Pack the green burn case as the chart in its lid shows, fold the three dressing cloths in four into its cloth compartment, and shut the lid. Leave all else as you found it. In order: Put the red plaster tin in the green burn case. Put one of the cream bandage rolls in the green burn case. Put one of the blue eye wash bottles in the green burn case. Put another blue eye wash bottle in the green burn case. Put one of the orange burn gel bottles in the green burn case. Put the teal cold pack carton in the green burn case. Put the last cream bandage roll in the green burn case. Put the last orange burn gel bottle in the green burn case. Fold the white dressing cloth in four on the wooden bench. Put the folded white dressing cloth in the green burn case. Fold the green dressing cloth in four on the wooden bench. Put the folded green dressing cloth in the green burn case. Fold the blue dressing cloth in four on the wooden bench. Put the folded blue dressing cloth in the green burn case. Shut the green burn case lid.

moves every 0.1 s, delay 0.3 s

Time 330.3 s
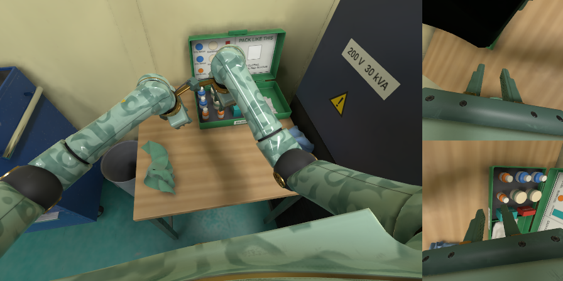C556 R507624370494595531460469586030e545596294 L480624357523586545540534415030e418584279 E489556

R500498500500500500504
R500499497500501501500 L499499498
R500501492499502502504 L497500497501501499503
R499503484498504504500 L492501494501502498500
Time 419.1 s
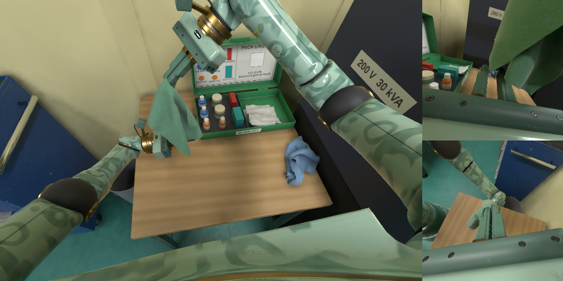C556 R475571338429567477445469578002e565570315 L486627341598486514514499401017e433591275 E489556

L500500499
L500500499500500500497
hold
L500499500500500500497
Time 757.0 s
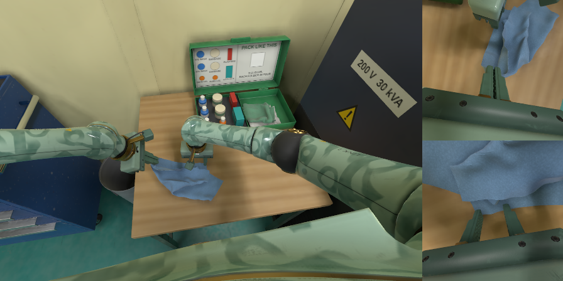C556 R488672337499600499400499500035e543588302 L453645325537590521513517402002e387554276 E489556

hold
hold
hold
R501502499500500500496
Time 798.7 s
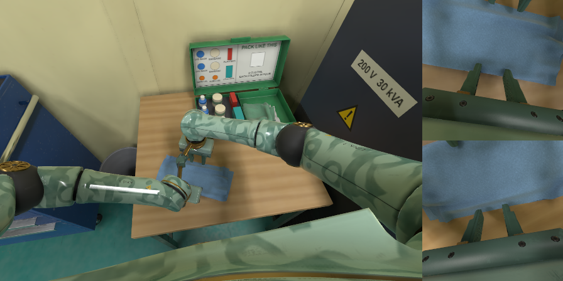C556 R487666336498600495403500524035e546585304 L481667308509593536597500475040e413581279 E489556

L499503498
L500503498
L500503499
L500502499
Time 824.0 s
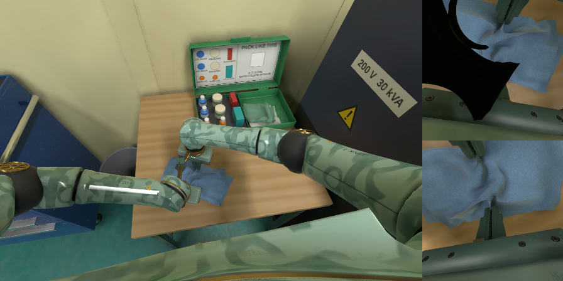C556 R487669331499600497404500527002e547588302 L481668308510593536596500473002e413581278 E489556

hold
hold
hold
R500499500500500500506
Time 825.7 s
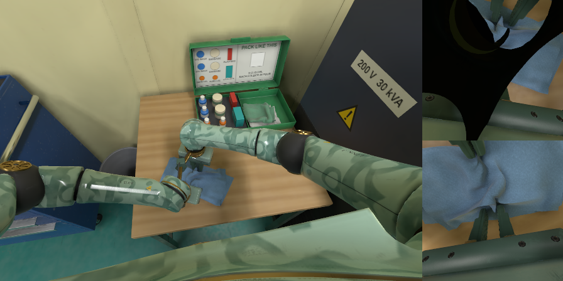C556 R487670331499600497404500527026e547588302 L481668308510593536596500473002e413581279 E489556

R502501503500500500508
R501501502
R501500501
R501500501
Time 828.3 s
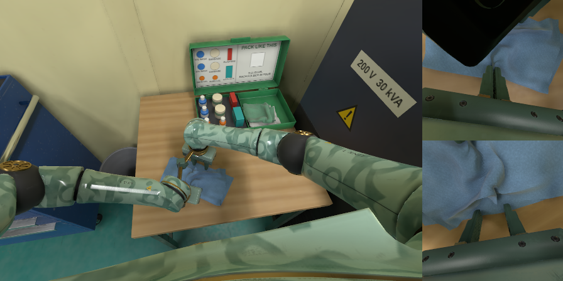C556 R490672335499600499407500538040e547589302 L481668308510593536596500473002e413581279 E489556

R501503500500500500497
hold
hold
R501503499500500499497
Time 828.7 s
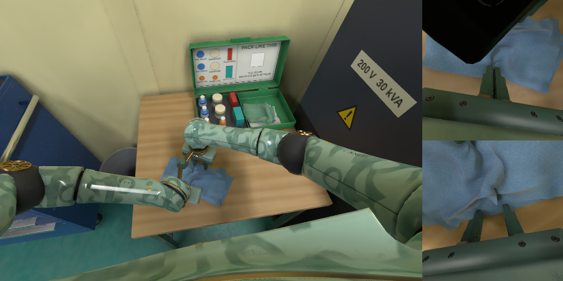C556 R490672335499600499407499538037e547589302 L481668308510593536596500473002e413581279 E489556

hold
R501503499500500500496
hold
R501503499500500500497
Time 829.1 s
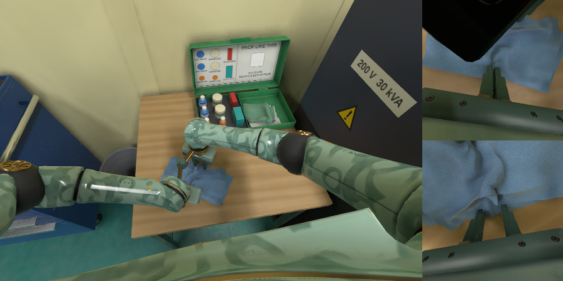C556 R490672335499600499407500538031e547589302 L481668308510593536596500473002e413581279 E489556

hold
hold
R501503499500500499497
hold
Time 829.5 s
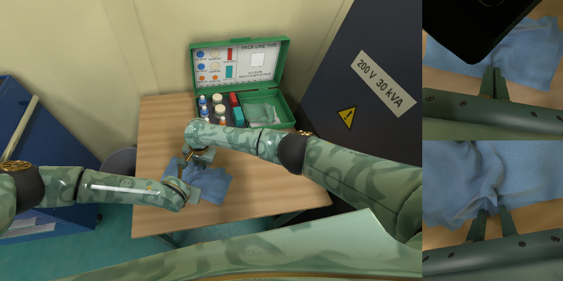C556 R490672335499600499407499538025e547589302 L481668308510593536596500473002e413581279 E489556

R501503499500500500496
Re500498502
hold
hold
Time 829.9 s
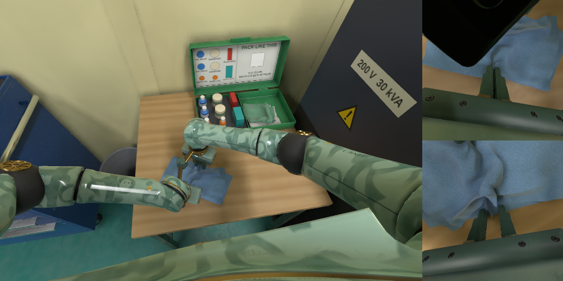C556 R490672335500600499407500538018e547589302 L481668308510593536596500473002e413581279 E489556

R501503499499500500496
hold
R501503499500500500497
hold
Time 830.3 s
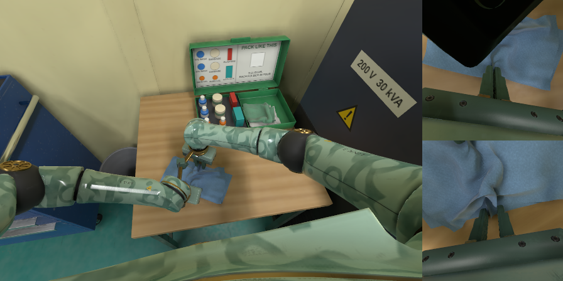C556 R490672335499600499407500538015e547588302 L481668308510593536596500473002e413581279 E489556

hold
hold
R501502499500500499497
R501501499500500499507
R501501500500499500497
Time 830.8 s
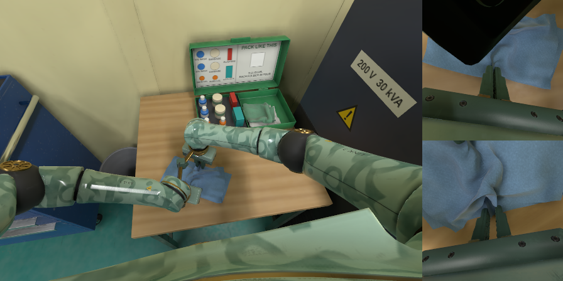C556 R490672335499600499407499538012e547588302 L481668308510593536596500473002e413581279 E489556

hold
R500501499500500500497
hold
hold
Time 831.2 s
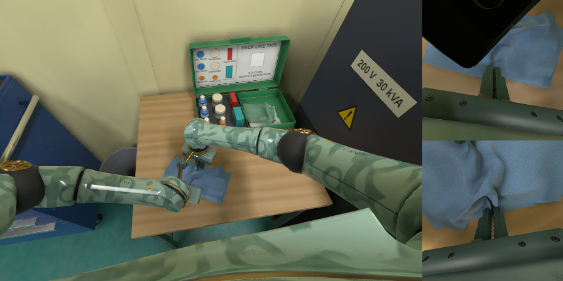C556 R490672334499600499407500538003e547588302 L481668308510593536596500473002e413581279 E489556

R501501499499500500507
hold
hold
hold
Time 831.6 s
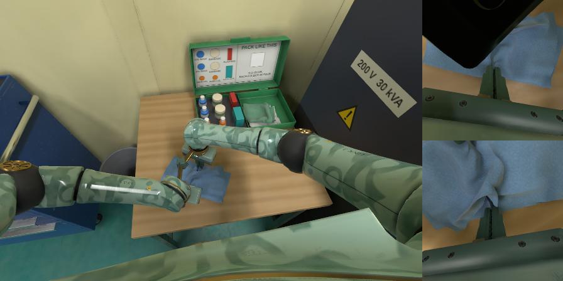C556 R490672334499600499407500538002e547588302 L481668308510593536596500473002e413581279 E489556

hold
R500500500
R500499500500499500500 L500498500500501500500
R500497500 L501497500
R500495500500498500500 L501496500500501500500
R500493500 L501494499
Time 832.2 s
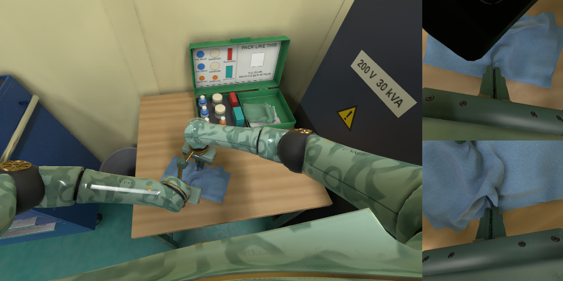C556 R490672334499600498407500538002e547588302 L481668308510593536596500473002e413581279 E489556

R500491500500498500500 L500493499500501500500
R500491499 L500494500
R500491499499498500500 L500494500500501500500
R499491500499498500500 L500494500500502500500
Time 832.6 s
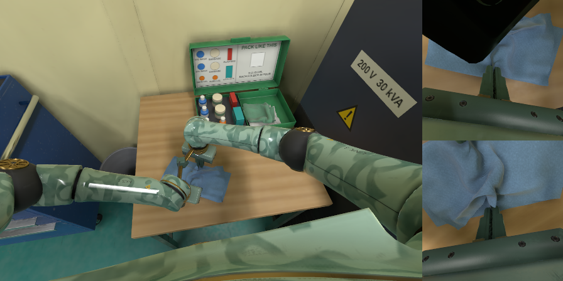C556 R490669334499600499406500535002e549587303 L481666308510593536596500472002e412580279 E489556

R500491501499498500500 L500493500
R500492500 L500494499500501500500
R500494500500498500500 L501495499
R500496500 L500497500
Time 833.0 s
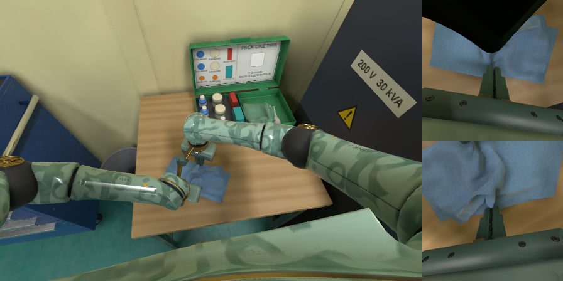C556 R490666335499600498406500533002e550586304 L481664308511593536595500470002e411579280 E489556

R500497499 L500498500500501500500
R500498499
hold
hold
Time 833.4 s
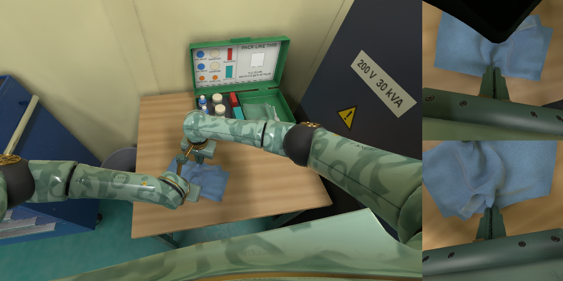C556 R489664335499600498405500531002e550586305 L481662308511593536595500469002e411578280 E489556

R500498500 L500498500
R500496500 L500496500
R500493500499500500500 L500493500
R500491499 L500491500
R500488499 L500488500
R500486499 L501487499
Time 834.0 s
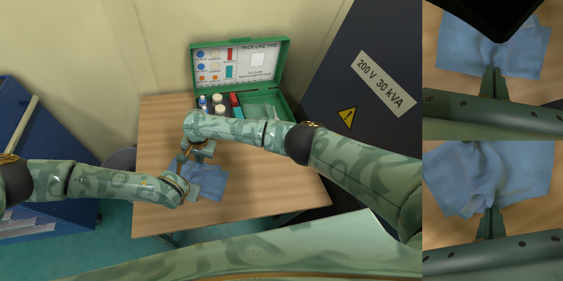C556 R489663335499600498405500531002e551585305 L481661308512593536595500468002e410577280 E489556

R500486500499500500500 L501486500
R501486499 L501486500e499491506
R500486499 L500485500
R500485500 L500485499
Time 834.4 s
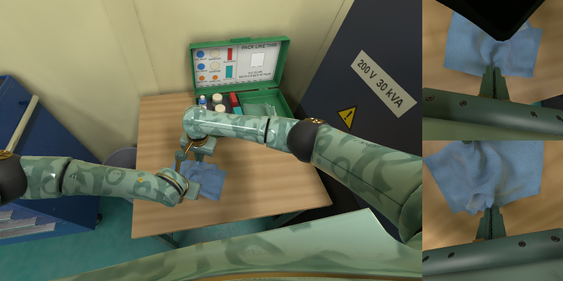C556 R489658334499600497405500531002e553584306 L481657308512593536595500468002e409575281 E489556

R500484500 L500484500
R500484499499500500500 L500485500
R500484499 L500484500
R500484500 L500484500
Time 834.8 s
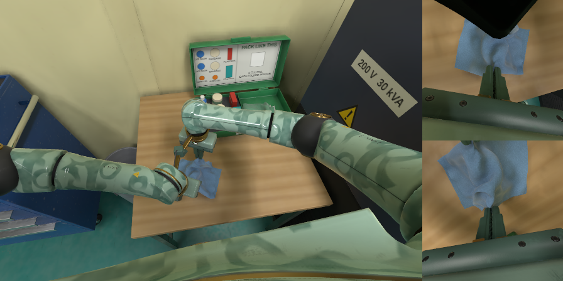C556 R489652334499600496405500531002e554582308 L481650308512593536595500468002e408571283 E489556

R500484500 L501484500
R500484499 L501484500
R501483499 L501484499
R501484500499500500500 L500484500
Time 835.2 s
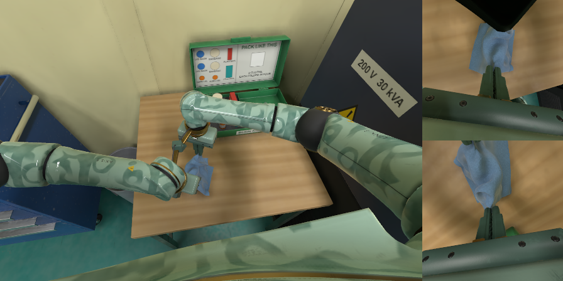C556 R489646334499600495405500531002e556579310 L481644308512593536595500468002e406568284 E489556

R500484500 L500484500
R500484500 L500484500e499487505
R500485499 L500485499
R500488499 L500488499
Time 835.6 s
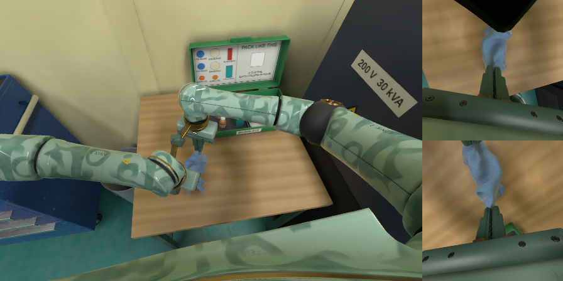C556 R490639334499600495405500531002e557576312 L481637308512593536595500468002e406564285 E489556

R500491500 L500491500
R500494500 L500494500
hold
hold
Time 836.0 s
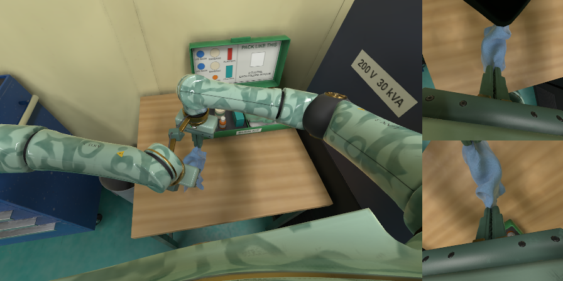C556 R489633334498600494405500532002e558573314 L481631308512593536595500468002e405560287 E489556

hold
hold
R500499499
hold
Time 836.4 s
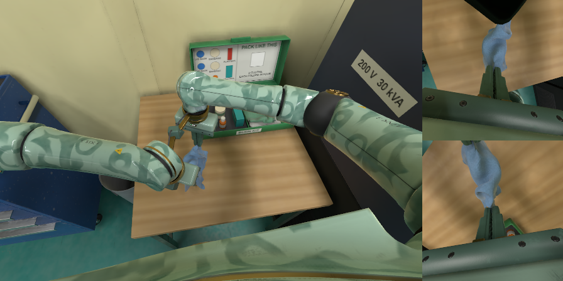C556 R489631334499600494405501531002e558572314 L481630308512593536595500468002e405559287 E489556

hold
hold
hold
hold
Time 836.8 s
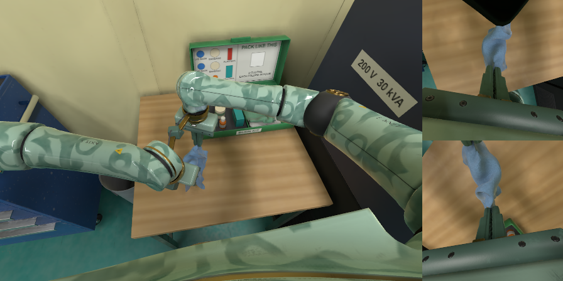C556 R489631334499600494405501531002e558572314 L481630308512593536595500468002e405559287 E489556

hold
hold
hold
hold
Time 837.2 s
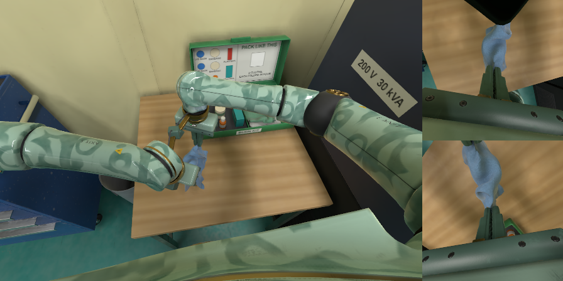C556 R489631334499600494405501531002e558572314 L481630308512593536595500468002e405559287 E489556

hold
hold
R500499502500500501500 L499499502501501501500
R500497505501502503500 L498497505501502502500
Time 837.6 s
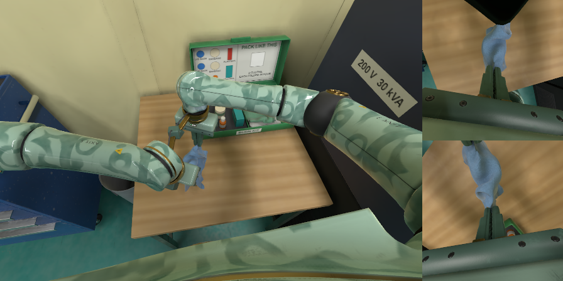C556 R489631334499600494405501531002e558572314 L481630308512593536595500468002e405559287 E489556

R500495509502504504500 L497496510502503503500
R501492513504505505500 L497494513503504504500
R500490516504506506500 L495493517504506506500
R501490518505508507500 L494492519504507507500
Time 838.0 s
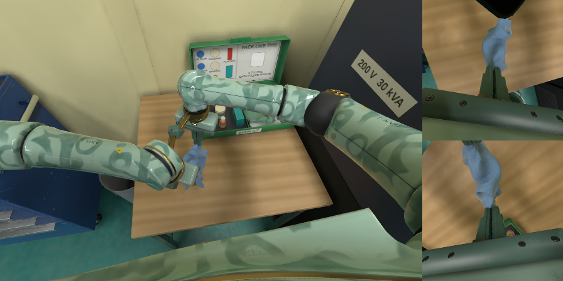C556 R489631335497600494405499532002e559572314 L481629309511593536594502467002e405558287 E489556

R502490518505509507500 L495492521504508506500
R504491516505510506500 L497492521505509506500
R507493514505512504500 L498493521505511505500
R510494512505514503500 L500494520505512504500
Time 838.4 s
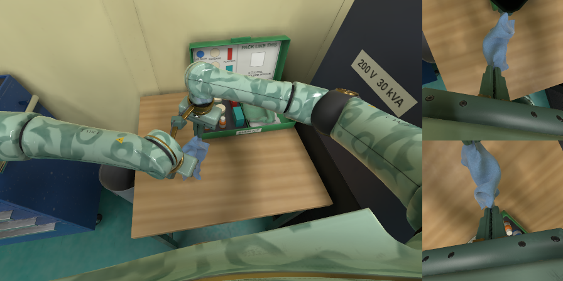C556 R490627343487599502410487542002e564572314 L478627317506591540590512459002e406554289 E489556

R512495510505515503500 L502494520504514504500
R512496509505515502500 L504495520504515503500
R513496509505515502500 L504495520504515503500
R513496510505514502500 L503495520504515503500
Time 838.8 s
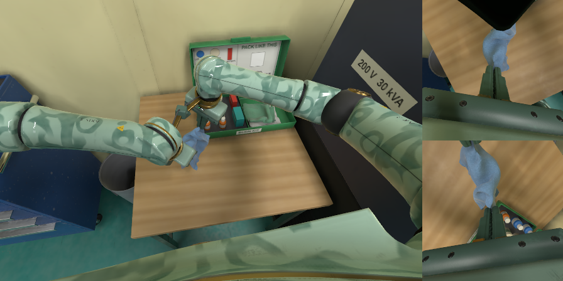C556 R493624349483598512420479556002e569571314 L478624326507589545582521446002e406551290 E489556

R513495510505514502500 L504495520504515503500
R514496510505515502500 L505495520504515503500e502492502
R514496509505515502500 L504495520504515503500e502493502
R513496508505515502500 L504496519504515503500e502494502
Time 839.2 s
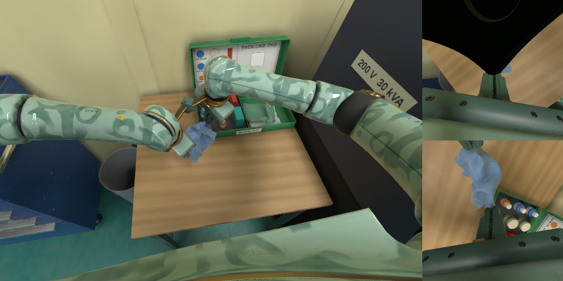C556 R497623352483596521432473569002e573571313 L479622333513587547569527432002e406550290 E489556

R511496507504513501500 L503496517504514502500e502495502
R510496507503511501500 L503496515503511502500
R508497505503508501500 L502497510502508502500
R505498503502506501500 L502498506502505501500
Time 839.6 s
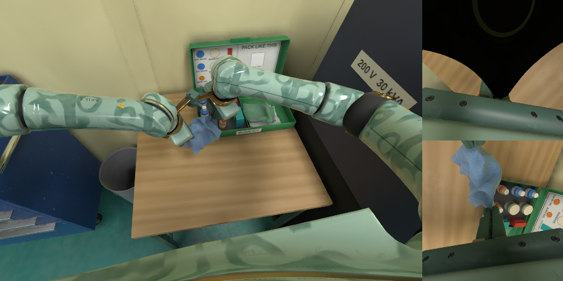C556 R503621356486594531449466579002e577571312 L481621342519585549551534421002e407547291 E489556

R502499501 L501499503501503500500
hold
hold
hold
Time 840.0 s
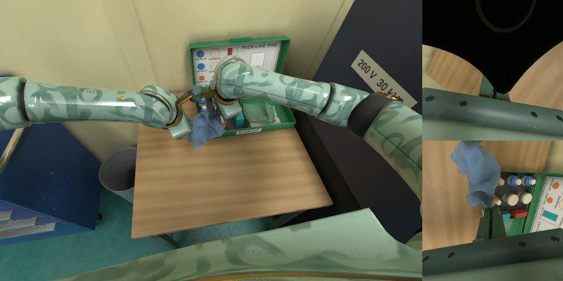C556 R507620358489592536461462584002e579571312 L482620347524584549539538416002e408546292 E489556

L500499499
hold
hold
hold
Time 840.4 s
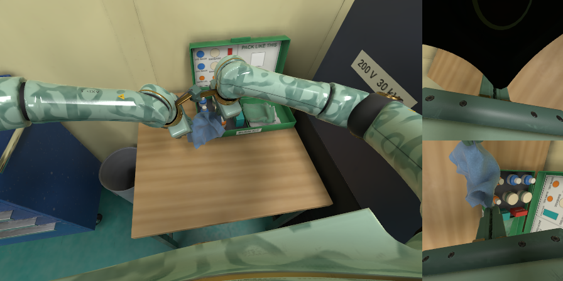C556 R507620359489592536461462584002e579571311 L482620347524584549539538416002e408546292 E489556

hold
hold
hold
hold
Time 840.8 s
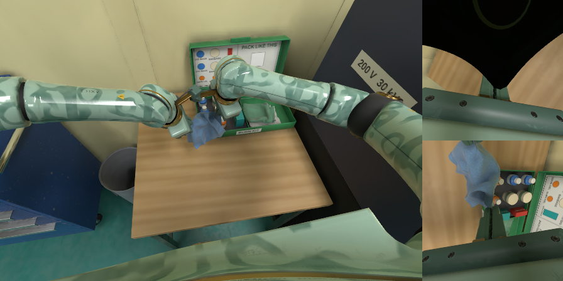C556 R507620359489592536461462584002e579571312 L482620347524584549539538416002e408546292 E489556

R500499500 L500499500
R501498500e501504502 Le499501501
Re502507504 L500498499e497503502
Re502509506 L500499499e496506503
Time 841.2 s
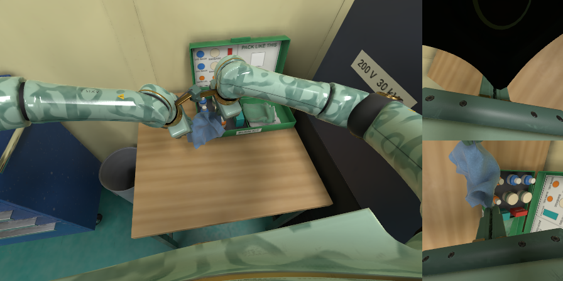C556 R507620359489592536461462584002e579571312 L482620347524584549539538416002e408546292 E489556

Re501509507 Le496506503
Re501510507 Le497506503
R500499499e501510507 Le496506503
Re501510508 Le496507503
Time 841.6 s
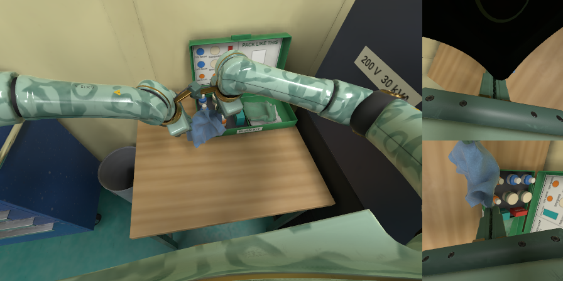C556 R507616358489592537461462584002e580570312 L482616346524584549539538416002e407543291 E489556

R500500499e501510508 Le497507503
R500500500e501508507 L500500500e497506503
R500500500e500506505 Le499504502
Re500504503 L501500499
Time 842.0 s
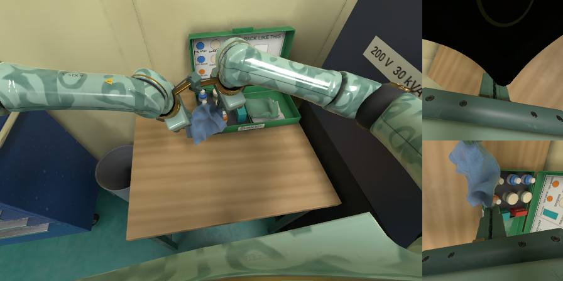C556 R507608356489592536461462584002e581566313 L483608344524584549539538416002e406538291 E489556

hold
hold
hold
hold
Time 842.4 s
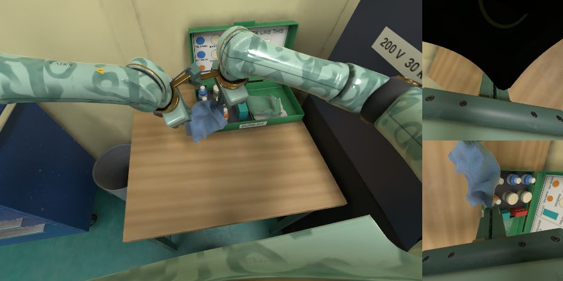C556 R508603354489593536461462584002e581563313 L483602342524584549539538416002e406534290 E489556

hold
hold
hold
hold
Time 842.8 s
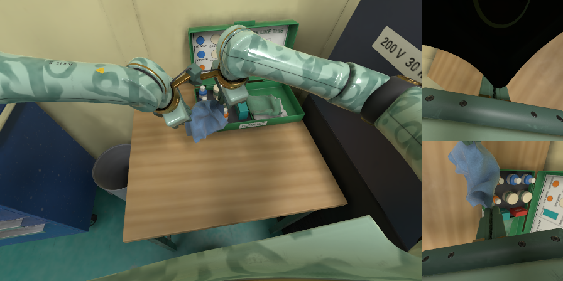C556 R508603354489593536461462584002e581563313 L483602342524584549539538416002e406534290 E489556

Re496512497
Re491527491
R499500499501500500500e485536487
R500499500e481538484
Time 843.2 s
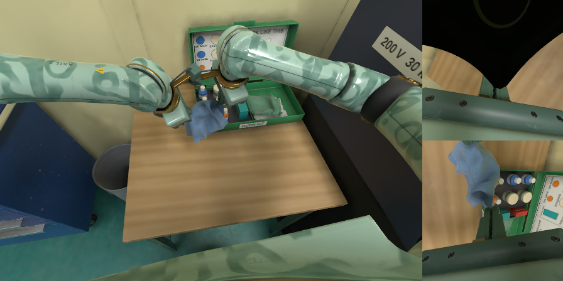C556 R508603354489593536461462584002e581563313 L483603342524584549539538416002e406534290 E489556

Re477538482
Re473536480
R499500500e469533479
Re464531477
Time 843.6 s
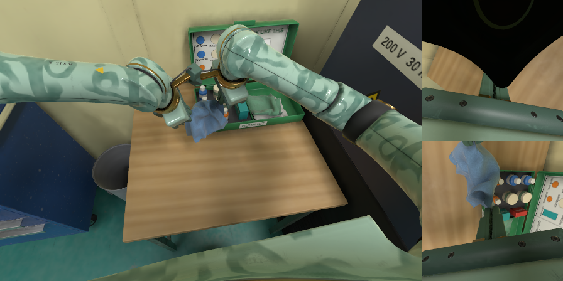C556 R507602354489592536461462584002e576576309 L483602342524584549539538416002e406534290 E489556

R500499500e461528476
Re458523475
Re468515481
R500500499
